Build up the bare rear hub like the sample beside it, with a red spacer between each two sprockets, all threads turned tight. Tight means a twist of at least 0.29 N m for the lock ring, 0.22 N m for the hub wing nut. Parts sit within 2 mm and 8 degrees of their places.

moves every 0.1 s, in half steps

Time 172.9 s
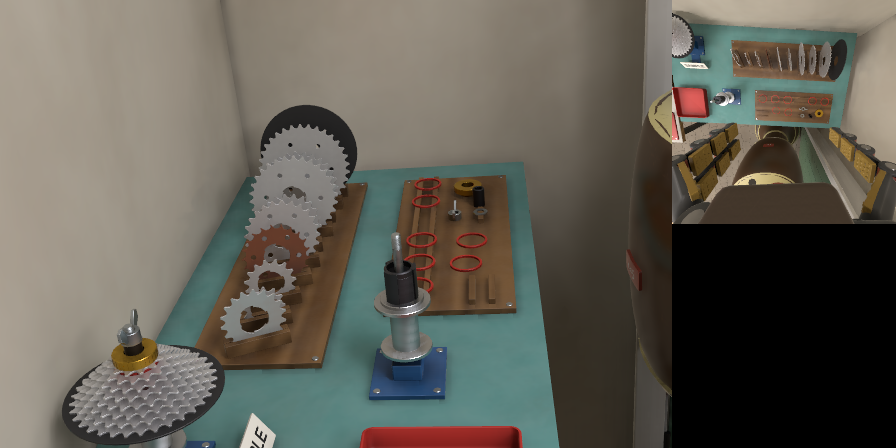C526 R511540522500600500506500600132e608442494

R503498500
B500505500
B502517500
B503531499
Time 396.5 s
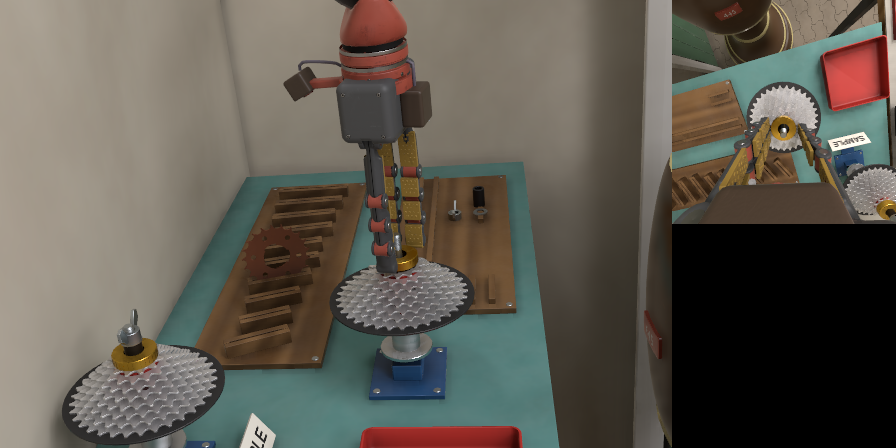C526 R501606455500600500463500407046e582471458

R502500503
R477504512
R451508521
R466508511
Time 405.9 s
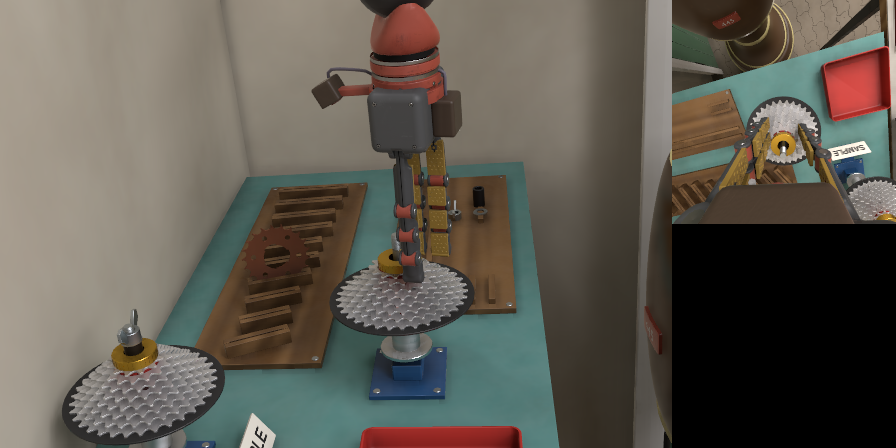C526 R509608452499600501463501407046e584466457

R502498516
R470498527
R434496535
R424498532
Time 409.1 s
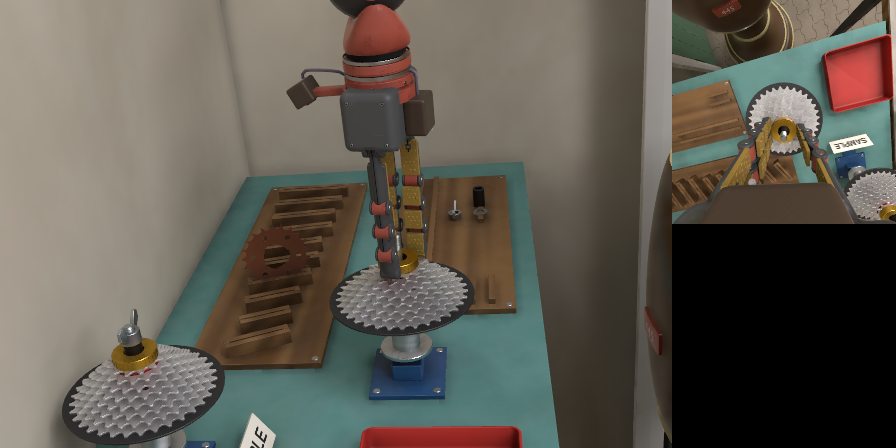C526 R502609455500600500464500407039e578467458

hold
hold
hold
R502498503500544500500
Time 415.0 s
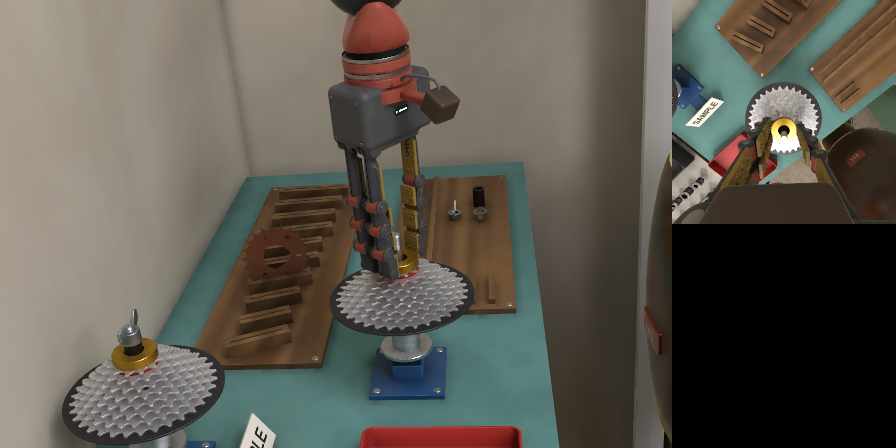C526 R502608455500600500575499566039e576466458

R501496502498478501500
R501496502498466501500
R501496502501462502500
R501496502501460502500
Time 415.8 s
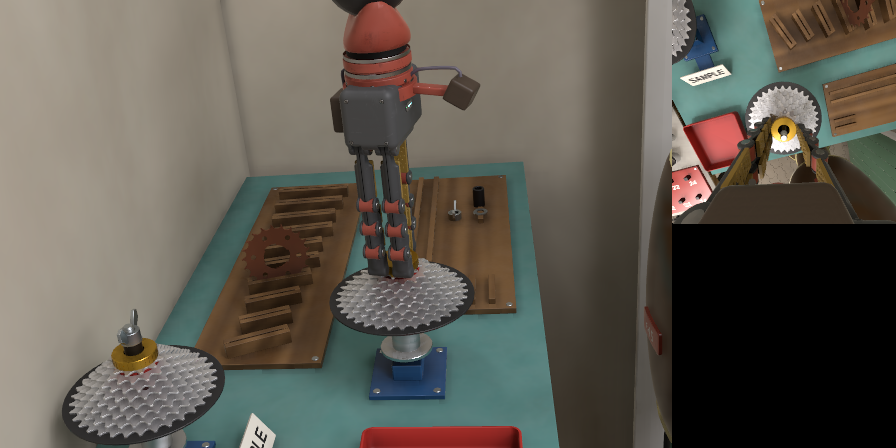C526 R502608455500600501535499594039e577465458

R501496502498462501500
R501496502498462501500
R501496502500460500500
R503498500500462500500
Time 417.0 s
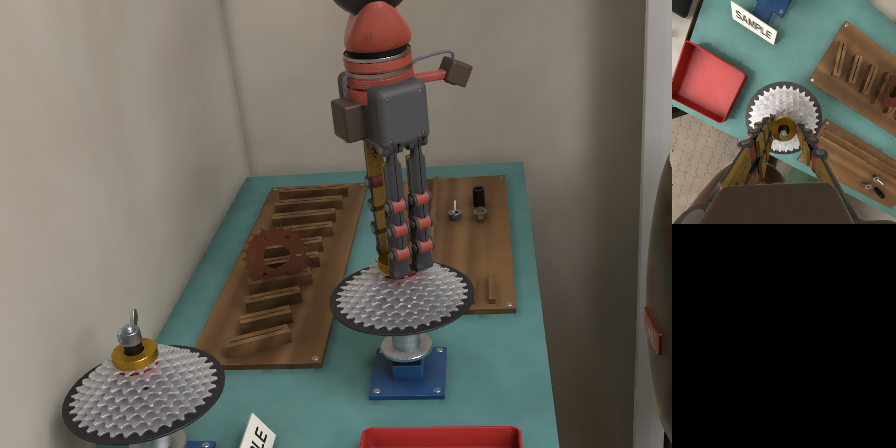C526 R502608456500600500459500591039e576465458

R501498502500462500500
R501498502500462500500
R502498503500462500500
R502498503500462500500
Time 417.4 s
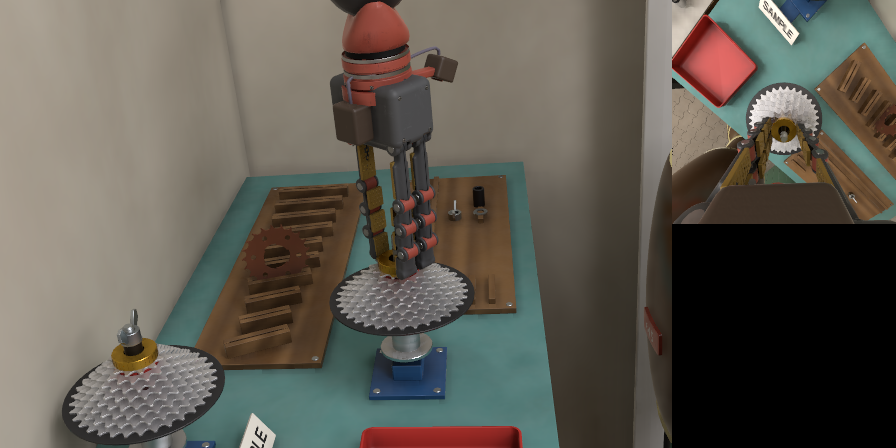C526 R502608455500600500434500575039e576465458

R504498505500460500500
R502498503500462500500
R501496502500462500500
R502496503500462500500
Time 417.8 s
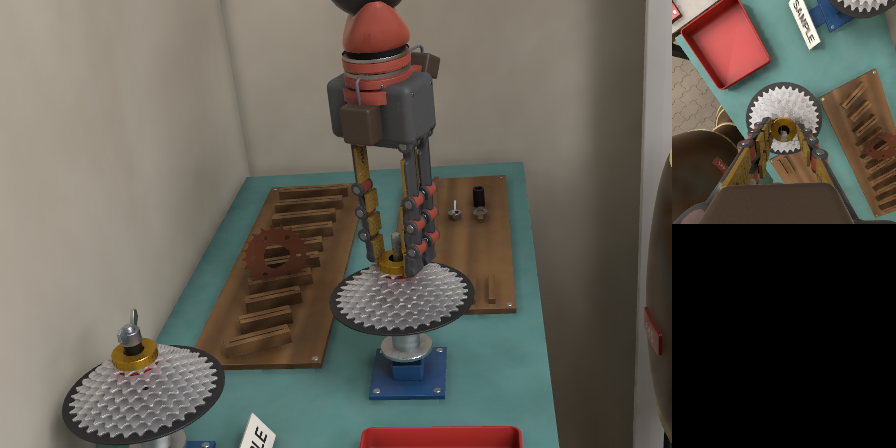C526 R502608455500600500416500555039e576465458

R502496503500462500500
R502496503500462500500
R502498503500462500500
R501498502500462500500
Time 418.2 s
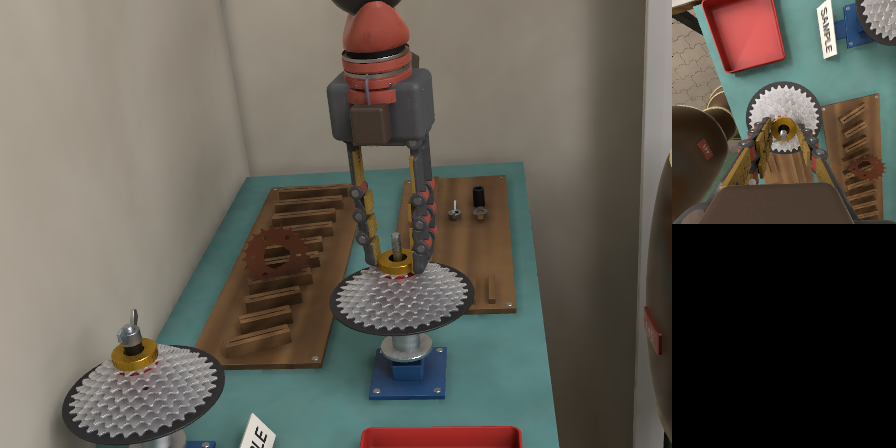C526 R502608456500600500406500534039e576465458

R501498502500462500500
R502496503500462500500
R504496505500462500500
R504496505500462500500
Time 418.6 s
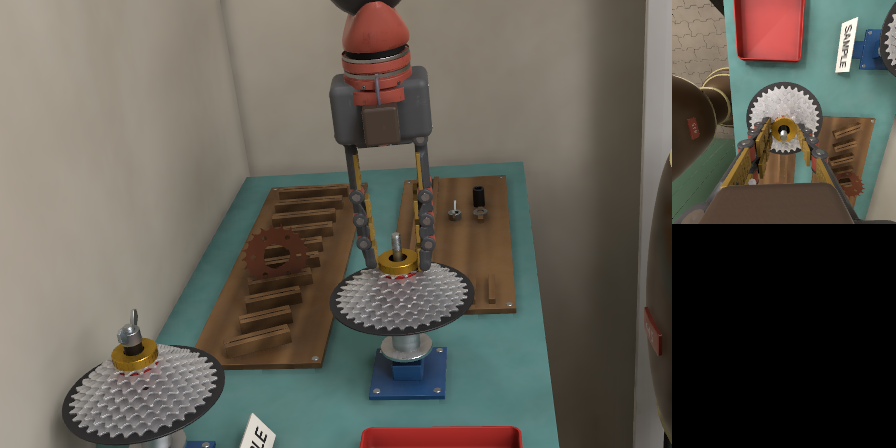C526 R502608456500600500400500504039e576465458

R502496503498462501500
R502496503500462500500
R504496502500462500500
R502498503500462500500
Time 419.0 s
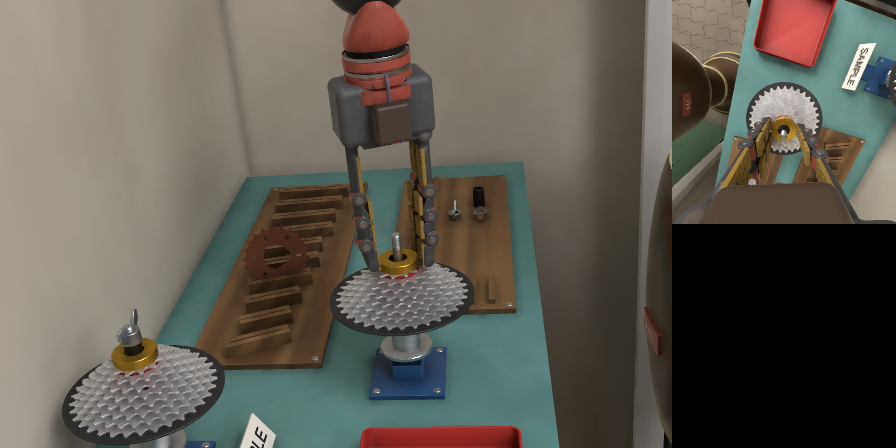C526 R502608456500600500402500481039e576465458

R502498503500462500500
R502498503500460500500
R504498502501462502500
R504496502500462500500
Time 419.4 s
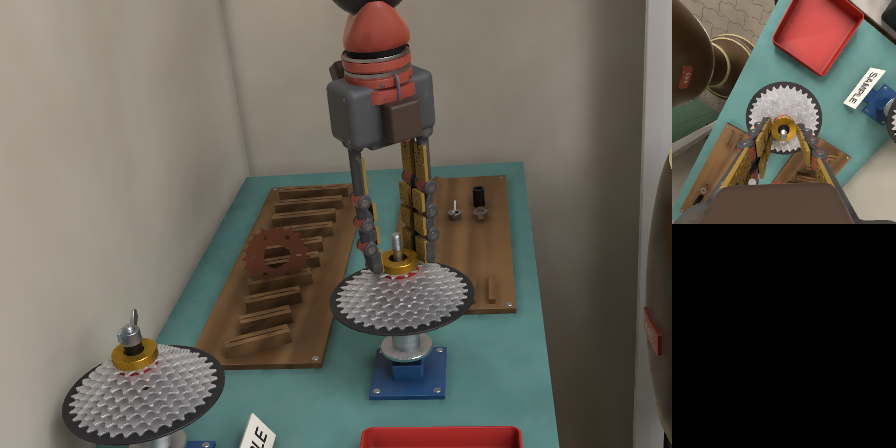C526 R502608456500600500412500453039e576465458

R504496502500462500500
R504496505500462500500
R504496505500462500500
R502498506500460500500
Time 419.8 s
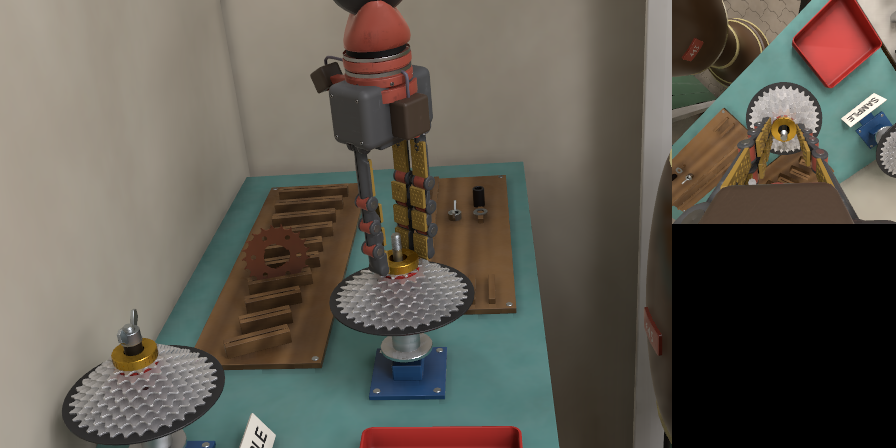C526 R502608456500600500427500431039e576464458

R504498505500462500500
R505496504502462499500
R505496504502462499500
R504496505500462500500
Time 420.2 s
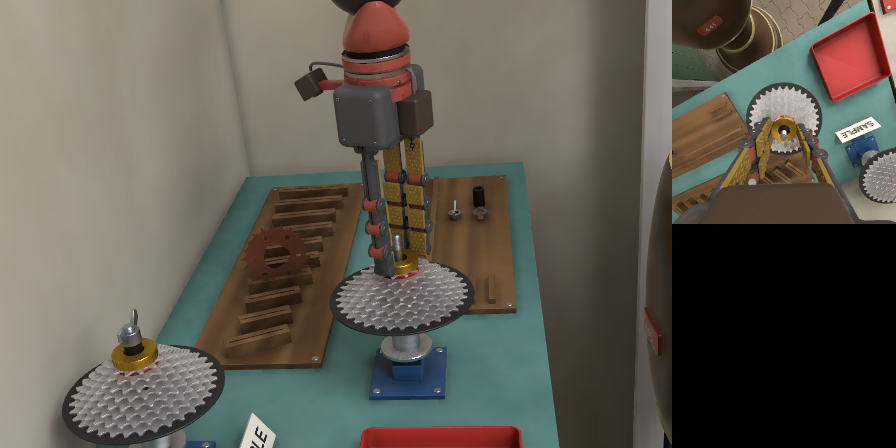C526 R502608455500600500445500416039e576464458

R504496505501462502500
R504498505501468502500
hold
Re499514498
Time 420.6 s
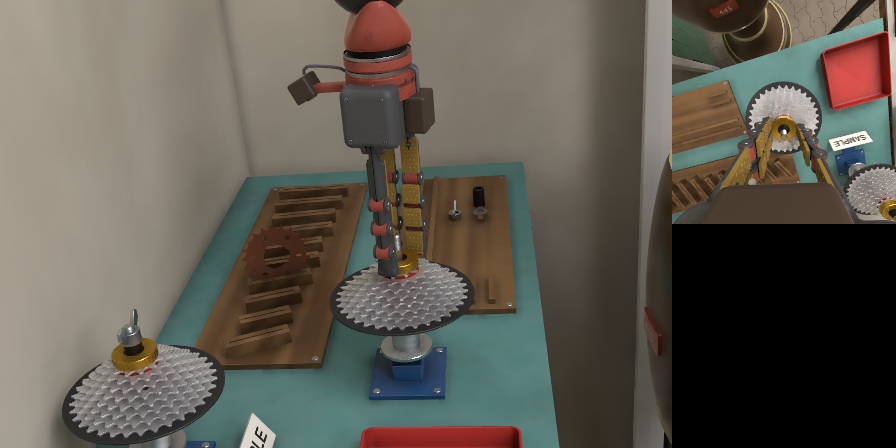C526 R501608455499600500462499408039e576464458

R505498504500496497500
hold
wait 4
R501496502500500500500
hold
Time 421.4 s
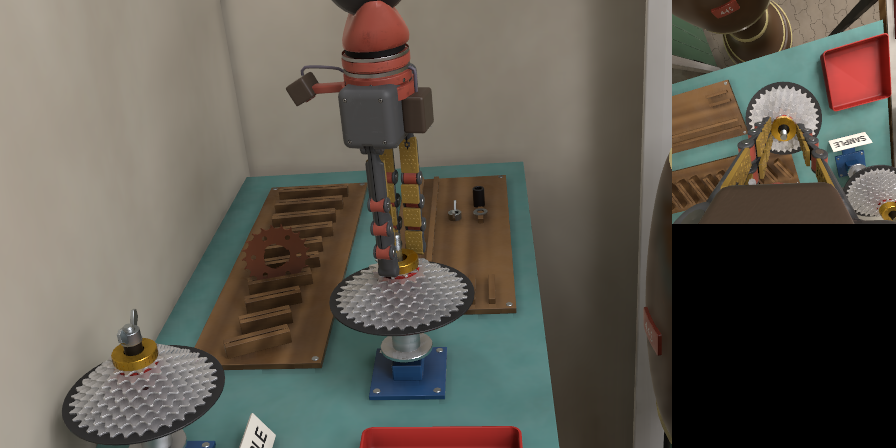C526 R501608455500600500463500407039e576465458

hold
hold
R504496505500514500523
R505496504502532499500
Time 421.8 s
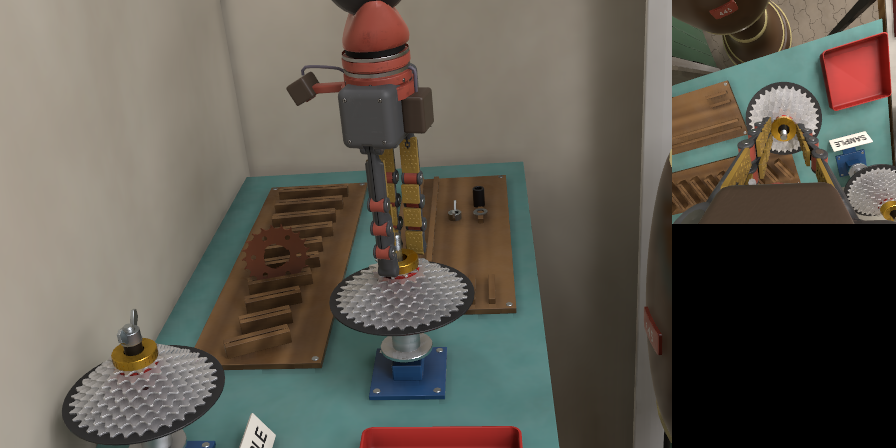C526 R502608455500600500459500409039e576465458

R504496505502558499500
R504498505500580500500
R504498505501588502500
R502496503501588502500
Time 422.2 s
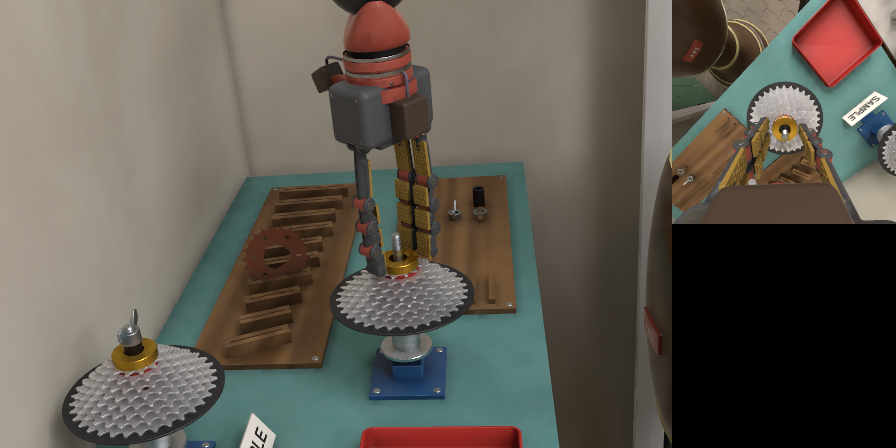C526 R502608456500600500419500441051e576465458

R503496500500588500500
R503498500500582500500
R500500503500550500500
R496500505
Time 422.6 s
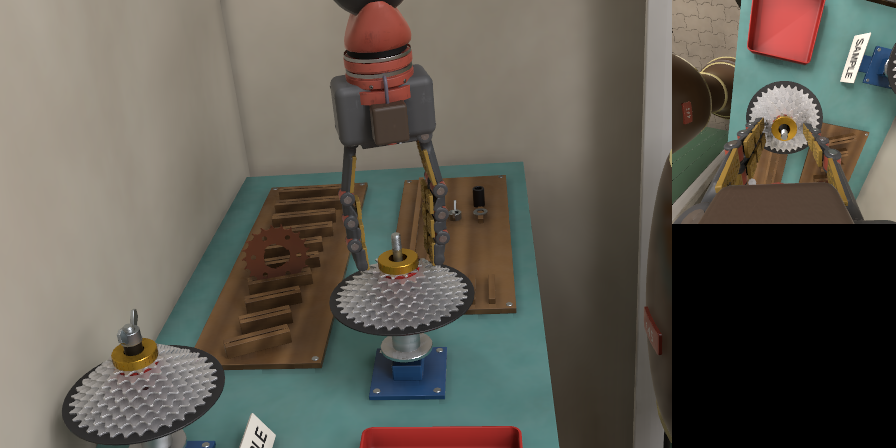C526 R502608456500600500400500492062e576465458

hold
hold
hold
hold
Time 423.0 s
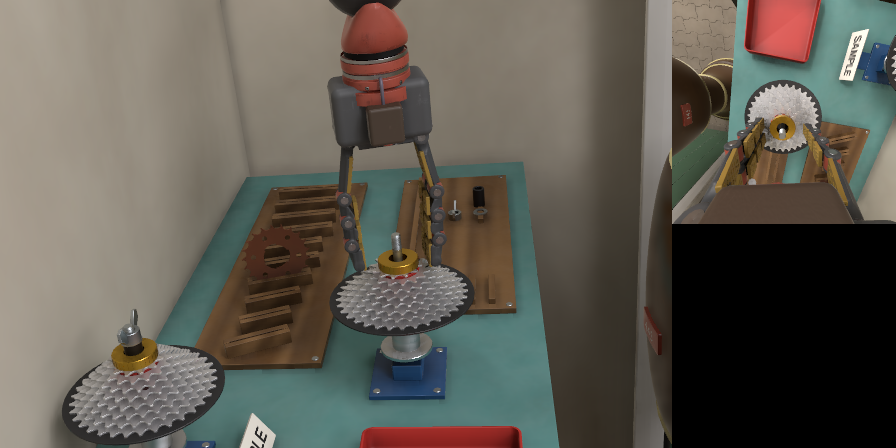C526 R501608456500600500400500493062e575465458

hold
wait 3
R502502499500502500500
R500504497
R502502499
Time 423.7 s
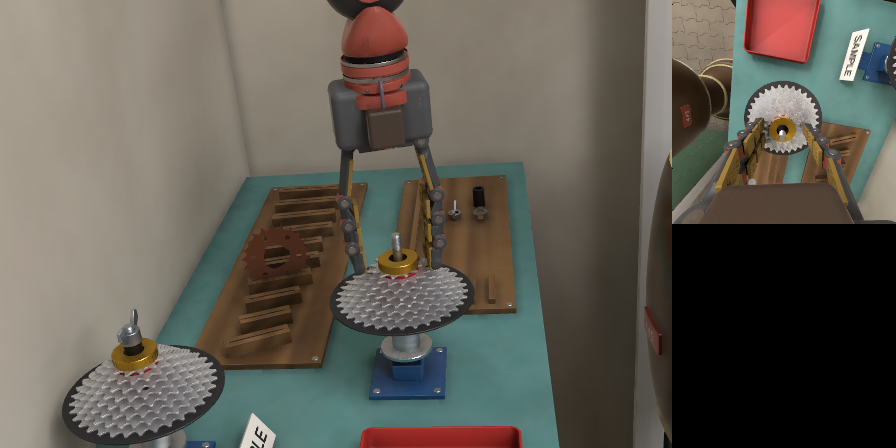C526 R501609456500600500400500494062e574465458

hold
R504498502500500500460
R502498503500500500460
R501498502500500500460
hold
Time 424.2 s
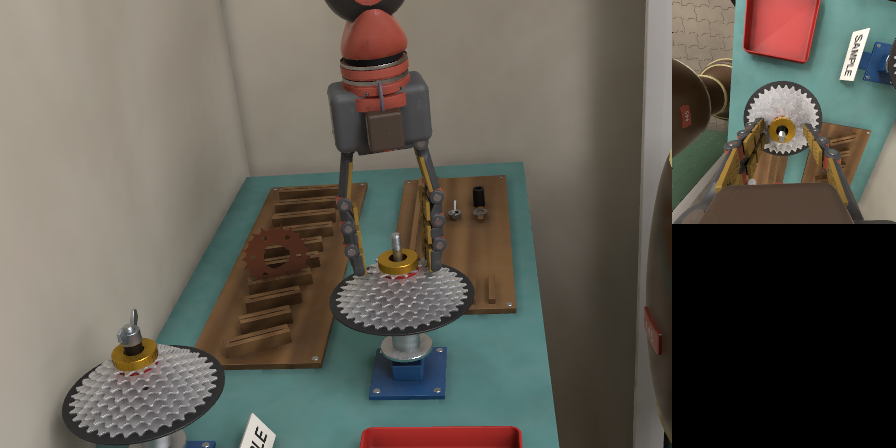C526 R501610456500600500400500494062e574465458

hold
R504496502498500501460
R504496502498500501460
R501496502500500500490
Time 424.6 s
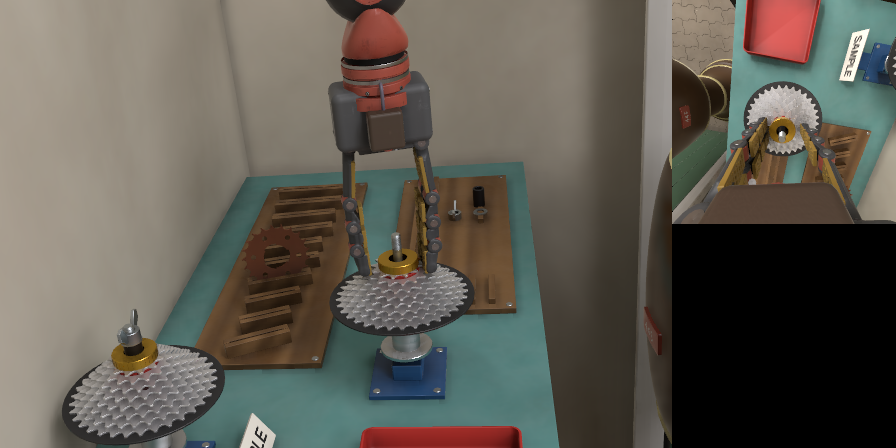C526 R501610456500600500400500494052e574465458

R501496502500500500490
R501496502500500500490
R501496502500498500500
R501496502500486500500
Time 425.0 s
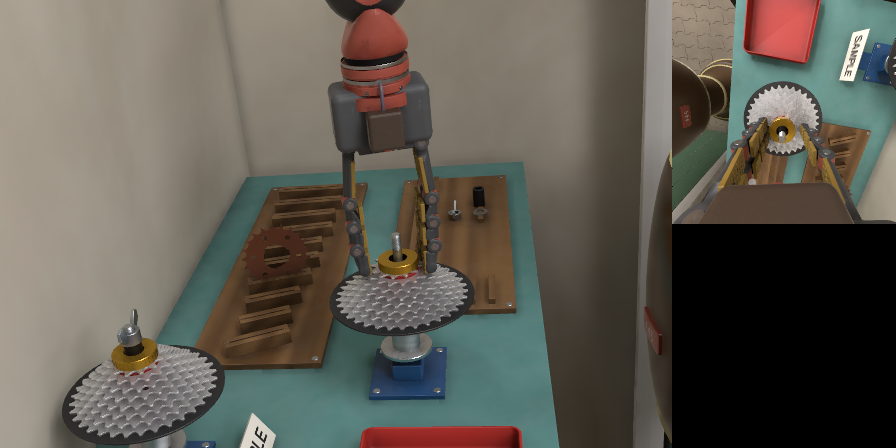C526 R501610456500600500400500493051e574465458

R501496502500470500500
R503496500500460500500
R503496500498460501500
R504498499498462501500
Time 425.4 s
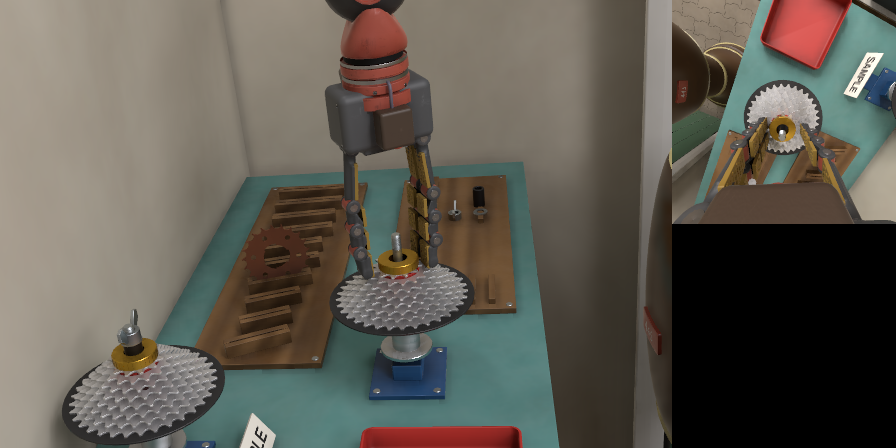C526 R501609456500600500406500467052e574465458

R504498499499464498500
R505496496499476498500
hold
hold
hold
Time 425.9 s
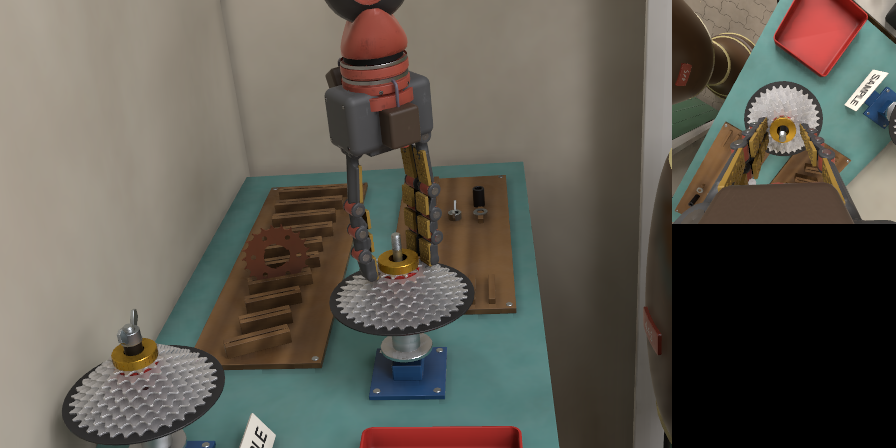C526 R501609456500600500411500454051e574465458

hold
hold
R504496502500500500510
R504496502500500500506
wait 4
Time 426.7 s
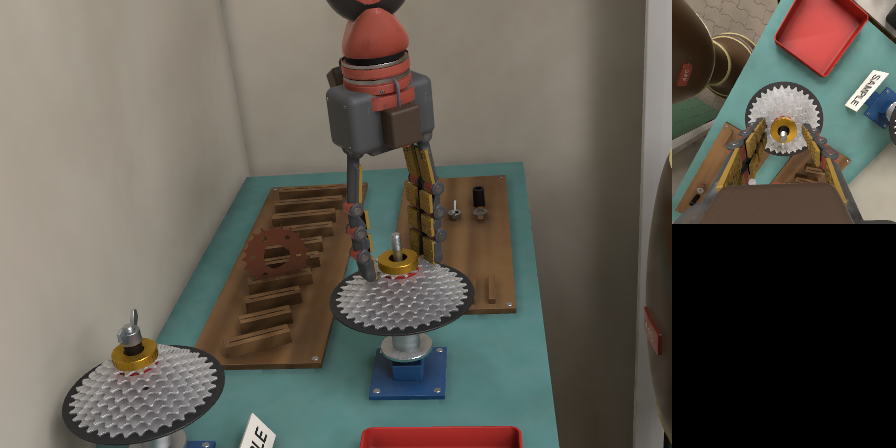C526 R502609456500600500411500454058e574465458

R501498502
hold
R501494502
R503488500
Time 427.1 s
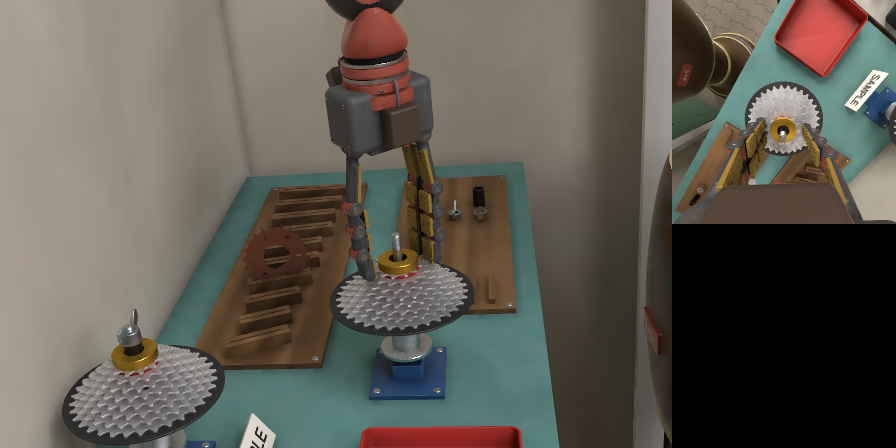C526 R501609456500600500411500454058e574465458

R504486499500500500486
hold
hold
hold
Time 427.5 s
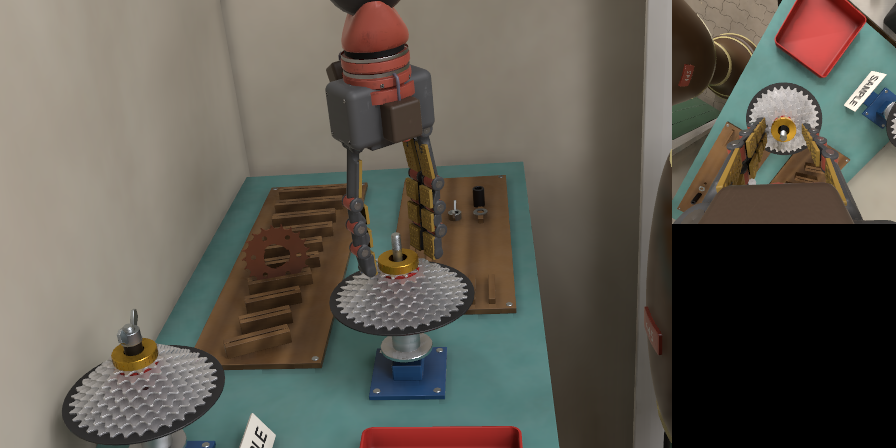C526 R502608455501600500411501454058e575464458

hold
hold
hold
hold
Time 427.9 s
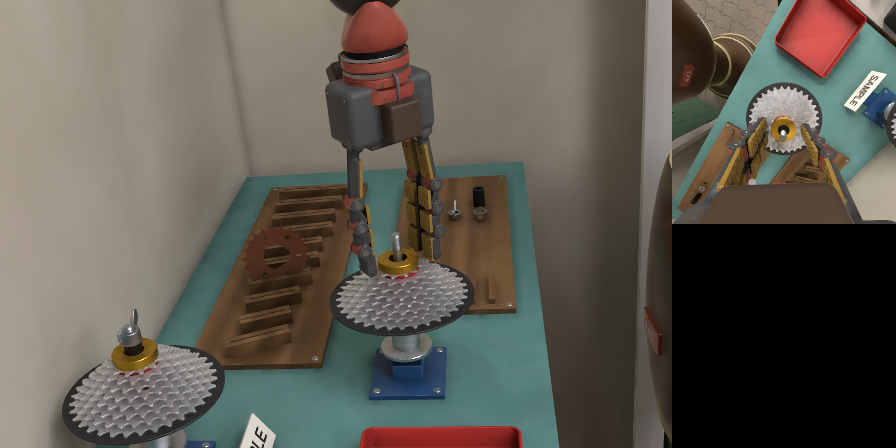C526 R502608455501600500411501454054e575464458

hold
hold
R504500502
R504504502
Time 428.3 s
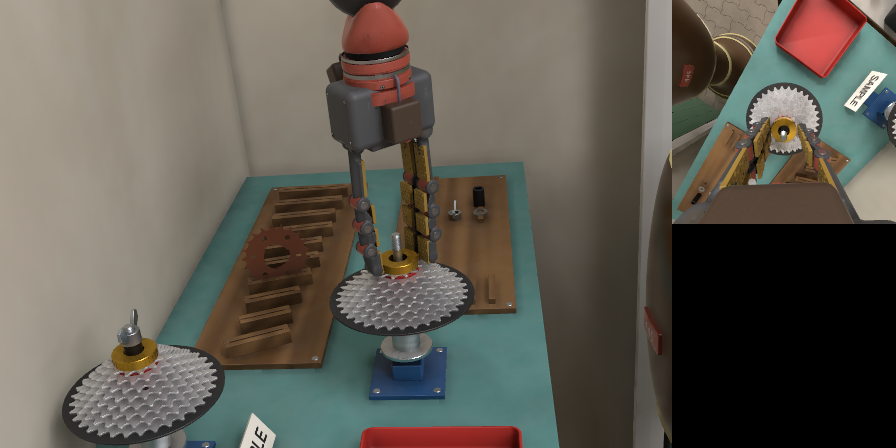C526 R502608455501600500411501454044e575465458

R501508502
R501508502
R502510503
R502512503500500500490
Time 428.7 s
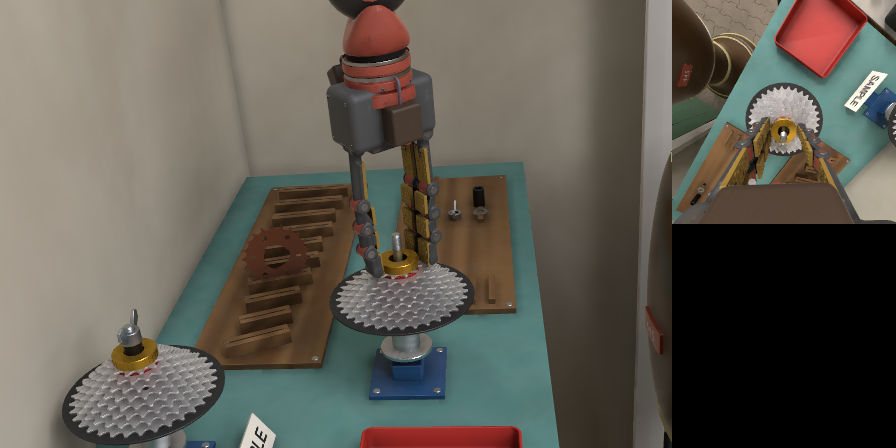C526 R502609455500600500411500454044e574465458

R502510503500500500490
R502510503500500500490
hold
hold
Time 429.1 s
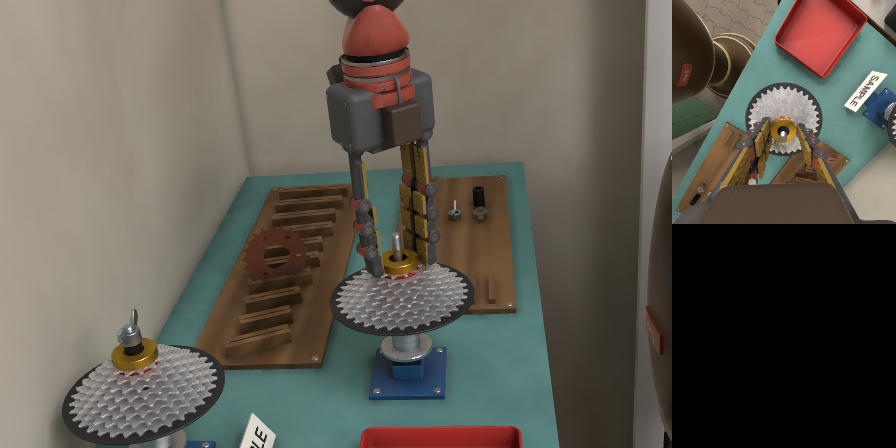C526 R502609455500600500411500454041e574465458

R504512502500500500490
R502512503500500500460
hold
hold
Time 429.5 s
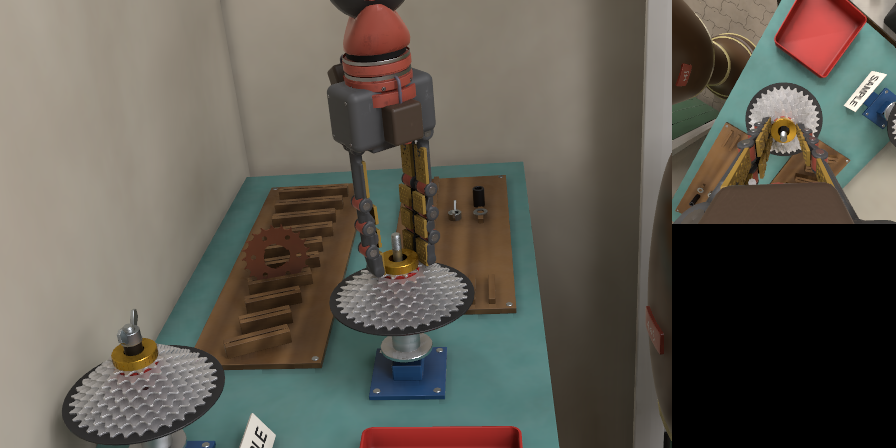C526 R502609455500600500411500454039e574465458

hold
hold
hold
R501512502500476500500
R501512502500454500500
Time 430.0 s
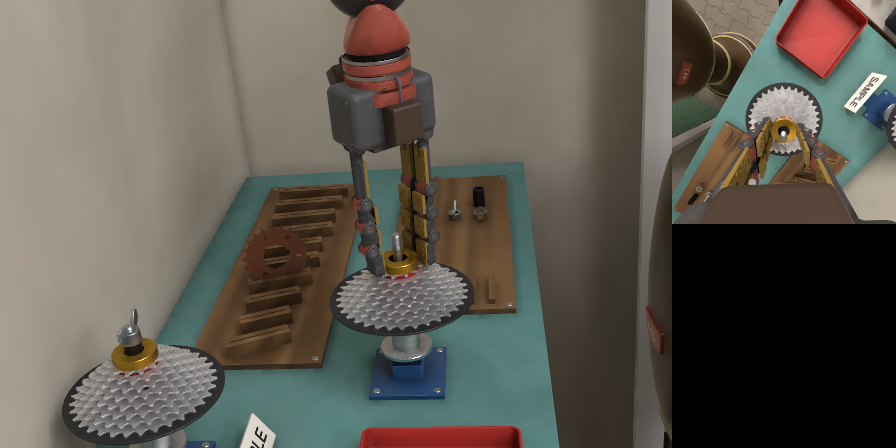C526 R502609455500600500414500449039e574465458

R501512502500442500500
R501512502500436500500
R501512502500416500500
R501512502500402500500
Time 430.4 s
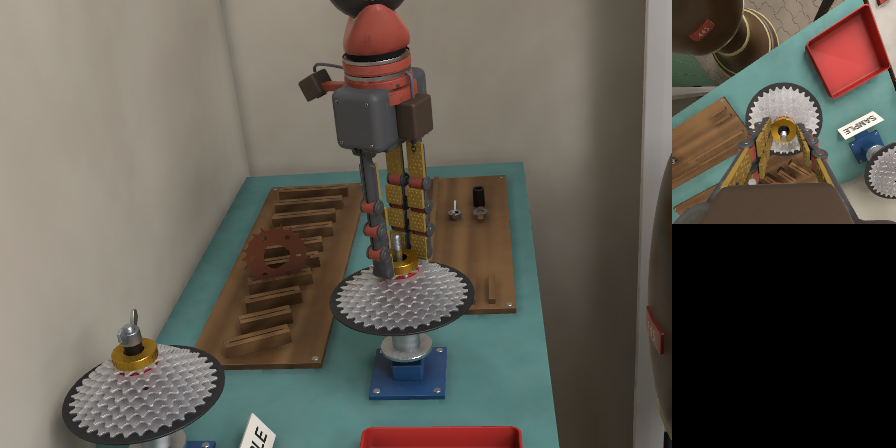C526 R502609455500600500447500415039e574465458

R501512502500432500500
Re500510500
hold
R501512502500496500500
